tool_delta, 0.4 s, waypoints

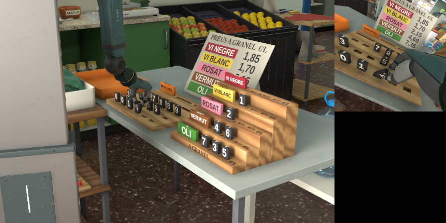R -112 556 1714, -11 95 29, 89 -4 45, 0, tips 15 36 124, 16 59 125, 7 44 68. Base. Camera 1398, 0 33 95, 100 1 0

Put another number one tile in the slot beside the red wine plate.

R500502482501503500500t501507498i501493498m500500497 B500500500
